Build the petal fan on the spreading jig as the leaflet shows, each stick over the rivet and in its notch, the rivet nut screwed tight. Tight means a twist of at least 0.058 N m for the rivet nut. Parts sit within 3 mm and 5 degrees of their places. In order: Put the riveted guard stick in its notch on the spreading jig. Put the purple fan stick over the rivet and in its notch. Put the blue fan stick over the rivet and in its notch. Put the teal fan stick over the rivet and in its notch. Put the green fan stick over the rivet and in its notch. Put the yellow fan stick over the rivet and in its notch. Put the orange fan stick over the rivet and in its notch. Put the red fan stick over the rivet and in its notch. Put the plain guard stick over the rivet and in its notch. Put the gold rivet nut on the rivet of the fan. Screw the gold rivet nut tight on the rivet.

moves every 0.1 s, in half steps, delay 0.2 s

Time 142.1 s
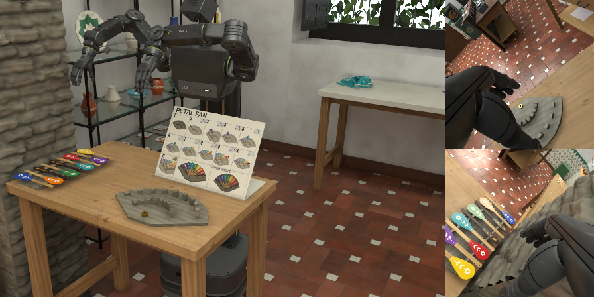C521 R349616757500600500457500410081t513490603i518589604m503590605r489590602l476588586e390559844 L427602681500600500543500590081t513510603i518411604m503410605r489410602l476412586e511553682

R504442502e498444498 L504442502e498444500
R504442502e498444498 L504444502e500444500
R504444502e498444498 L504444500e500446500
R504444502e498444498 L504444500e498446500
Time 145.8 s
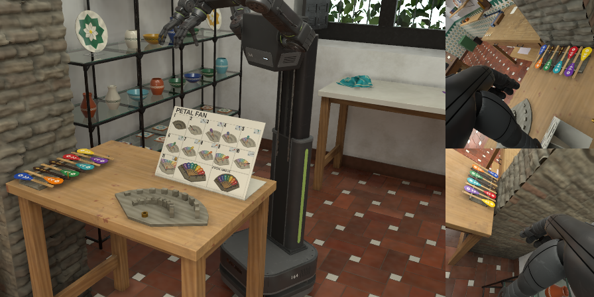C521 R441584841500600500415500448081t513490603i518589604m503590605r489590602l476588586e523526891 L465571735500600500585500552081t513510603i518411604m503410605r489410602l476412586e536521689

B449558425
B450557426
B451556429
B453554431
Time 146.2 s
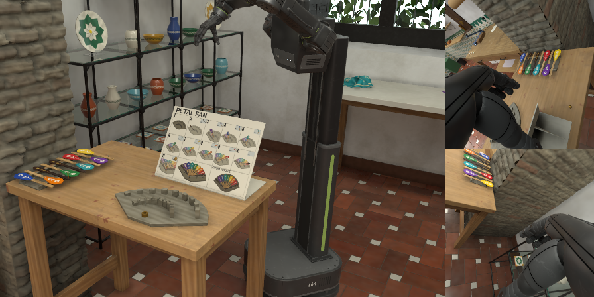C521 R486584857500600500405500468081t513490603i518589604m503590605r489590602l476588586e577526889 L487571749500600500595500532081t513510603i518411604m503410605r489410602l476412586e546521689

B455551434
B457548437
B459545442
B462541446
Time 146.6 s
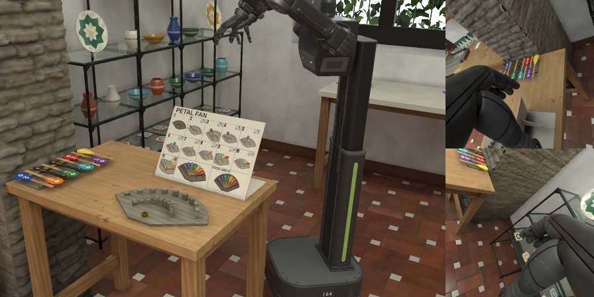C521 R529584862500600500401500487081t513490603i518589604m503590605r489590602l476588586e624526876 L509571756500600500599500513081t513510603i518411604m503410605r489410602l476412586e555521686

B466537451
B469533456
L498500498 B473529461
B476525466
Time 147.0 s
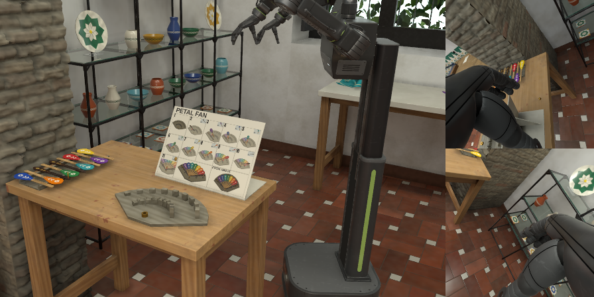C521 R564584861500600500400500503081t513490603i518589604m503590605r489590602l476588586e659526859 L527571759500600500600500497081t513510603i518411604m503410605r489410602l476412586e561521683

B481521473
B485516479
B490511485
B494506492
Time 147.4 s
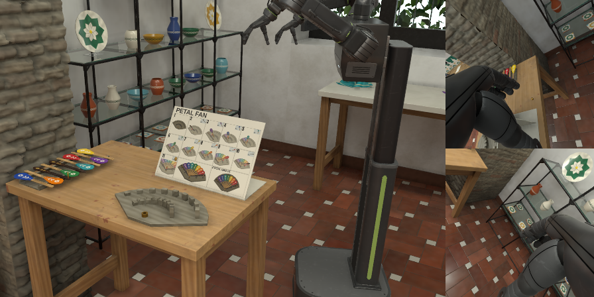C521 R585584857500600500401500512081t513490603i518589604m503590605r489590602l476588586e680526846 L538571759500600500599500488081t513510603i518411604m503410605r489410602l476412586e565521680

hold
hold
hold
hold
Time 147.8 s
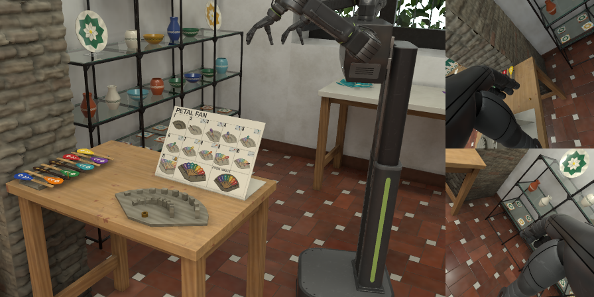C521 R590584856500600500401500515081t513490603i518589604m503590605r489590602l476588586e685526842 L541571759500600500599500485081t513510603i518411604m503410605r489410602l476412586e566521679

hold
hold
hold
hold
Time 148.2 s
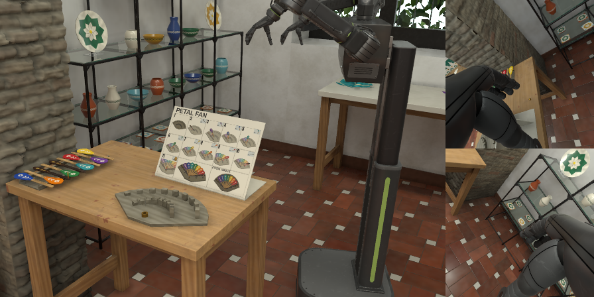C521 R590584856500600500401500515081t513490603i518589604m503590605r489590602l476588586e686526842 L540571760500600500599500485081t513510603i518411604m503410605r489410602l476412586e566521679

hold
hold
B500503499
B500507497
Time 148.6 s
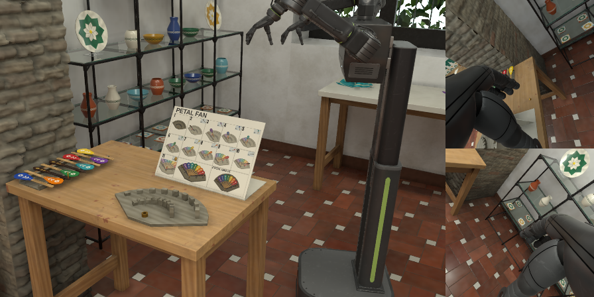C521 R590584856500600500401500515081t513490603i518589604m503590605r489590602l476588586e685526842 L541571759500600500599500485081t513510603i518411604m503410605r489410602l476412586e566521679

B499512496
B499516495
B499520493
B499524491
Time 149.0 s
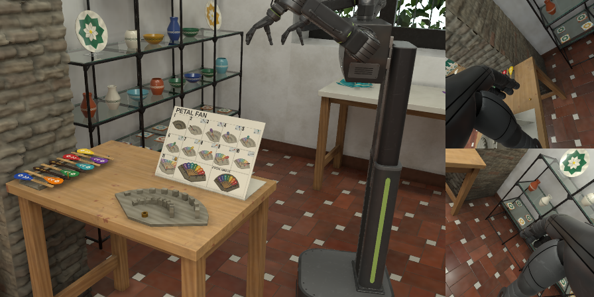C521 R591584855500600500401500516081t513490603i518589604m503590605r489590602l476588586e686526839 L541571758500600500599500484081t513510603i518411604m503410605r489410602l476412586e565521677

B499528490
B499531489
B499535487
B499539486
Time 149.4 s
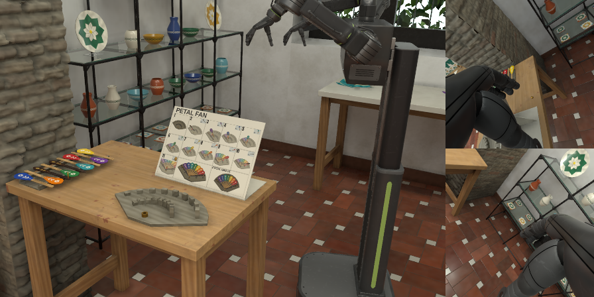C521 R592584846500600500402500518081t513490603i518589604m503590605r489590602l476588586e687526829 L540571751500600500598500482081t513510603i518411604m503410605r489410602l476412586e563521670

B499543485
B498546484
B498550482
B498553481
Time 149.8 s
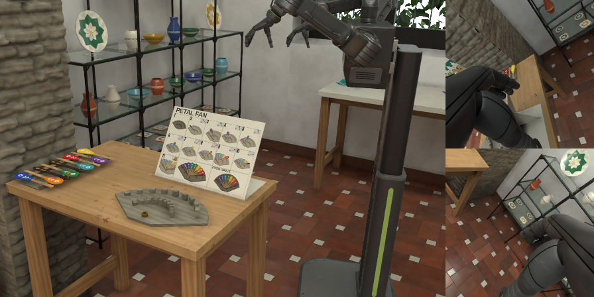C521 R595584833500600500402500522081t513490603i518589604m503590605r489590602l476588586e689526812 L539571740500600500598500478081t513510603i518411604m503410605r489410602l476412586e558521658

B499556480
B498559479
B498562478
B498565477
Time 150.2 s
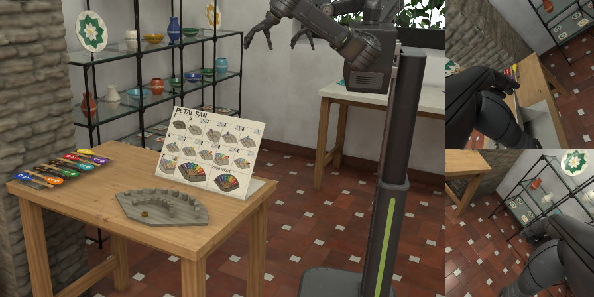C521 R598584815500600500404500527081t513490603i518589604m503590605r489590602l476588586e691526790 L537571725500600500596500473081t513510603i518411604m503410605r489410602l476412586e552521642

B499567476
B498569475
B498571475
B498573474
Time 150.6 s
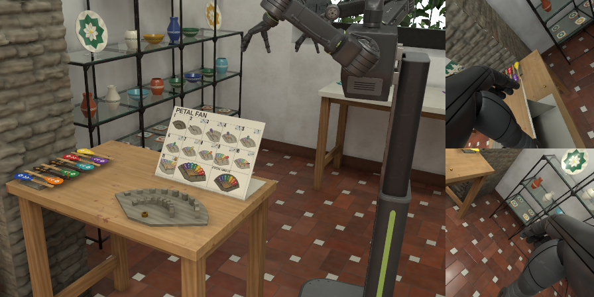C521 R600584793500600500406500533081t513490603i518589604m503590605r489590602l476588586e691526761 L533571707500600500594500467081t513510603i518411604m503410605r489410602l476412586e543521623

B499575473
B498576473
B498578473
B498579472
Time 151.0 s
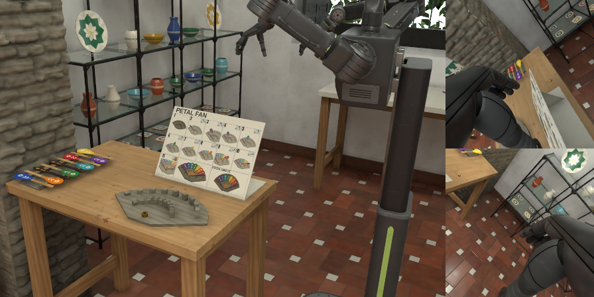C521 R600584768500600500408500540081t513490603i518589604m503590605r489590602l476588586e688526729 L527571687500600500592500460081t513510603i518411604m503410605r489410602l476412586e531521603

B499580471
B498580471
B498581472
B498581472
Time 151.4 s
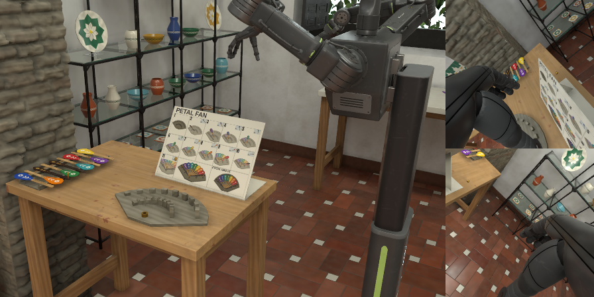C521 R598584740500600500412500547081t513490603i518589604m503590605r489590602l476588586e683526695 L520571665500600500588500453081t513510603i518411604m503410605r489410602l476412586e516521581

B499581471
B498581471
B498580471
B498580472
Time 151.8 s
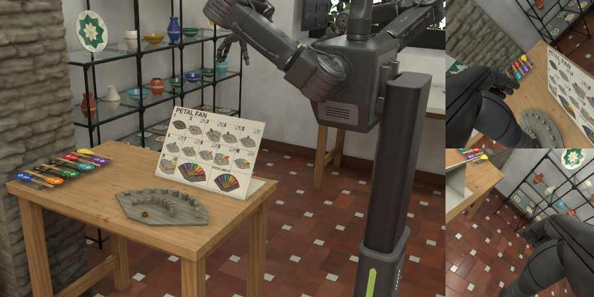C521 R594584712500600500416500554081t513490603i518589604m503590605r489590602l476588586e675526660 L510571644500600500584500446081t513510603i518411604m503410605r489410602l476412586e499521561

B499579472
B498578472
B498576472
B498575473
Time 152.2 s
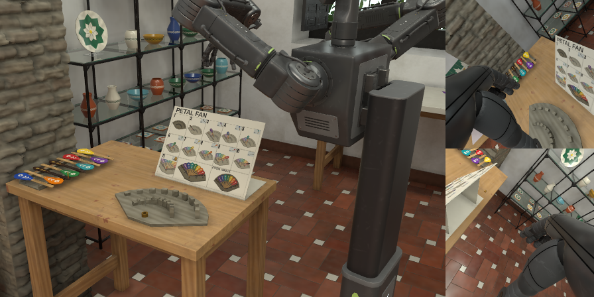C521 R588584685500600500421500561081t513490603i518589604m503590605r489590602l476588586e665526627 L498571624500600500579500439081t513510603i518411604m503410605r489410602l476412586e481521542

B499573474
B498571475
B498569476
B498568476
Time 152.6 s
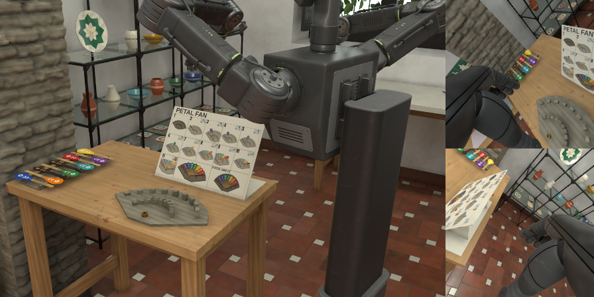C521 R580584659500600500426500567081t513490603i518589604m503590605r489590602l476588586e652526596 L486571606500600500574500433081t513510603i518411604m503410605r489410602l476412586e463521525

B499565477
B498562478
B498559479
B498556480
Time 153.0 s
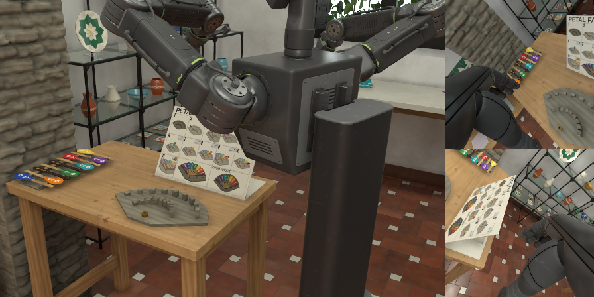C521 R572584637500600500430500572081t513490603i518589604m503590605r489590602l476588586e639526569 L474571590500600500570500428081t513510603i518411604m503410605r489410602l476412586e445521511

B499553481
B499550482
B499547483
B498543485
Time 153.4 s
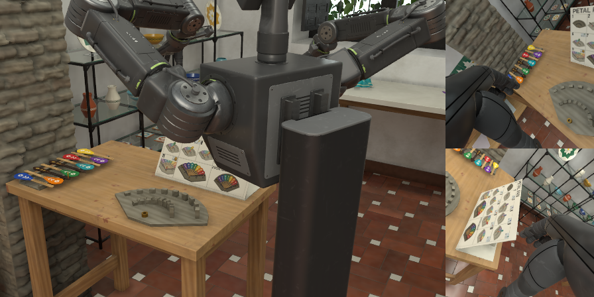C521 R563584619500600500435500576081t513490603i518589604m503590605r489590602l476588586e627526547 L463571578500600500565500424081t513510603i518411604m503410605r489410602l476412586e430521501

B498539486
B499536487
B499532488
B499528490
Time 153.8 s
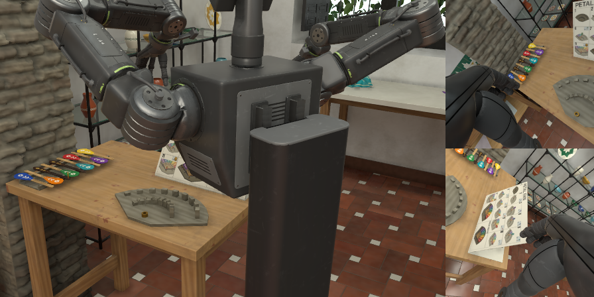C521 R556584606500600500438500579081t513490603i518589604m503590605r489590602l476588586e616526531 L454571569500600500562500421081t513510603i518411604m503410605r489410602l476412586e418521493

B499524492
B499520493
B499516494
B499511496
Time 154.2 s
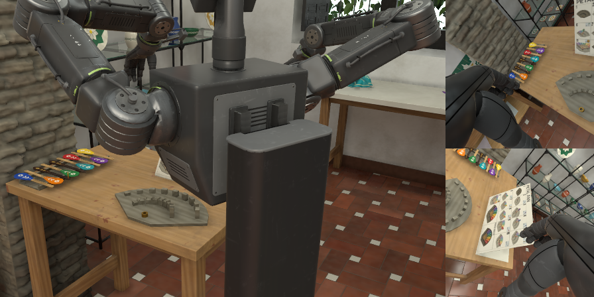C521 R551584597500600500440500580081t513490603i518589604m503590605r489590602l476588586e609526520 L447571563500600500560500420081t513510603i518411604m503410605r489410602l476412586e409521489

B500507498
hold
hold
hold
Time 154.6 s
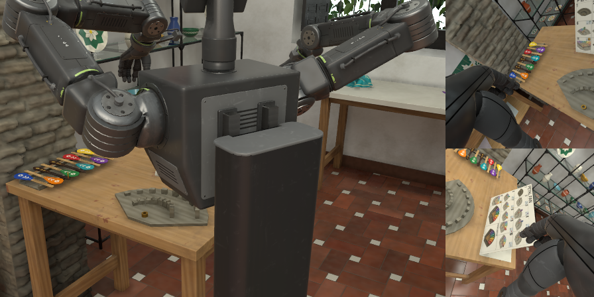C521 R548584593500600500441500581081t513490603i518589604m503590605r489590602l476588586e606526516 L445571561500600500559500419081t513510603i518411604m503410605r489410602l476412586e406521487

hold
hold
hold
hold
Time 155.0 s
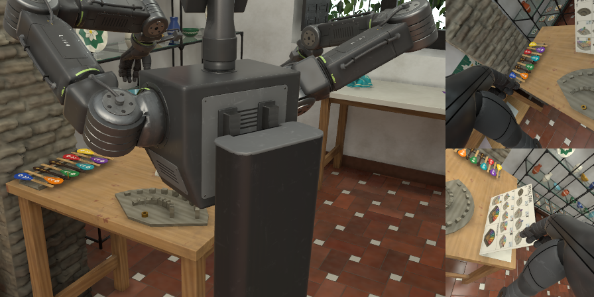C521 R549584594500600500441500581081t513490603i518589604m503590605r489590602l476588586e605526516 L445571561500600500559500419081t513510603i518411604m503410605r489410602l476412586e405521487

hold
hold
hold
B501502497
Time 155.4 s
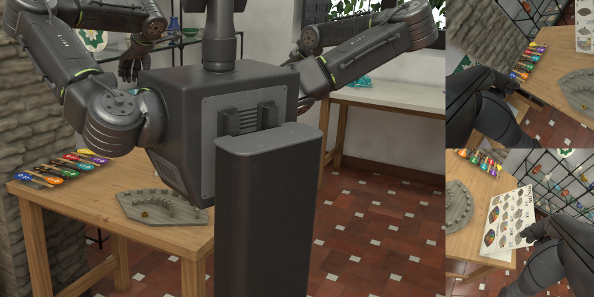C521 R548584593500600500441500581081t513490603i518589604m503590605r489590602l476588586e605526516 L445571561500600500559500419081t513510603i518411604m503410605r489410602l476412586e405521487

B503506492
B505511484
B508516477
B511521470
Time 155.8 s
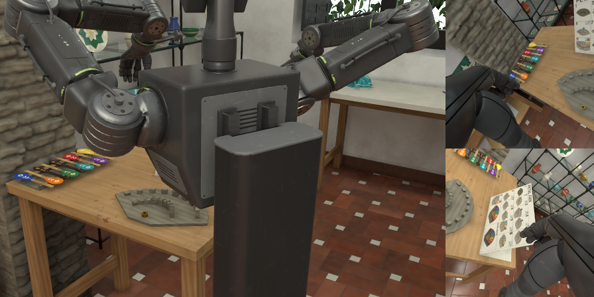C521 R549584593500600500442500582081t513490603i518589604m503590605r489590602l476588586e605526515 L445571561500600500558500418081t513510603i518411604m503410605r489410602l476412586e404521487

B514525464
B516529457
B518533451
B520537445
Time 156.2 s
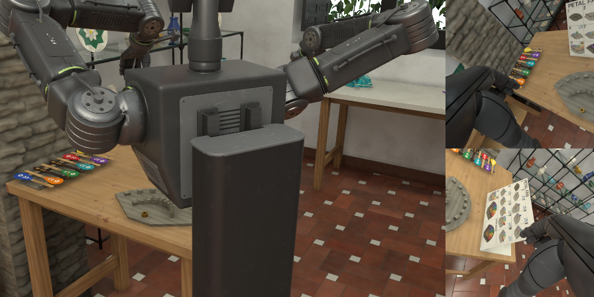C521 R550584588500600500449500586081t513490603i518589604m503590605r489590602l476588586e600526505 L444571565500600500551500414081t513510603i518411604m503410605r489410602l476412586e398521494

B522541440
B525545434
B527548429
B529550425
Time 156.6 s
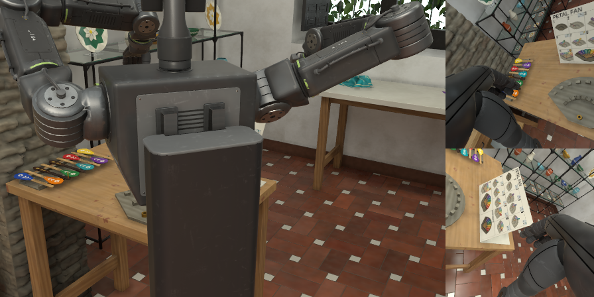C521 R553584578500600500462500593081t513490603i518589604m503590605r489590602l476588586e589526489 L445571571500600500537500407081t513510603i518411604m503410605r489410602l476412586e388521509

B530552422
B532555418
B533557415
B534558413
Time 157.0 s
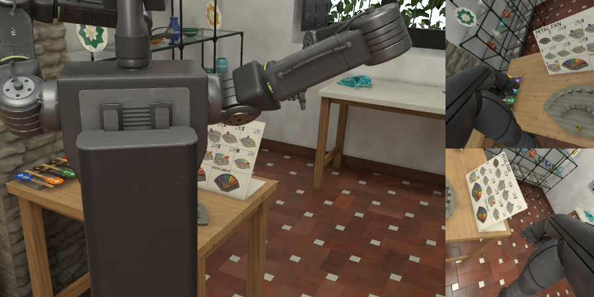C521 R553584564500600500483500598081t513490603i518589604m503590605r489590602l476588586e571526469 L446571580500600500517500402081t513510603i518411604m503410605r489410602l476412586e378521530

B535559412
B536560410
B536561409
B536560409
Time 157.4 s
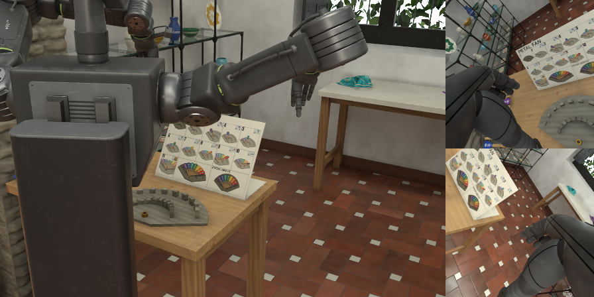C521 R550584548500600500507500600081t513490603i518589604m503590605r489590602l476588586e544526452 L450571589500600500493500400081t513510603i518411604m503410605r489410602l476412586e372521558

B535560410
B535559411
B534559413
B534557415
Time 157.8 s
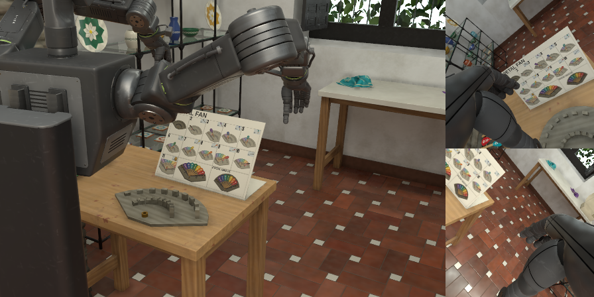C521 R542584533500600500532500595081t513490603i518589604m503590605r489590602l476588586e512526441 L456571599500600500468500405081t513510603i518411604m503410605r489410602l476412586e373521588

B532555417
B531553421
B529551425
B528548429
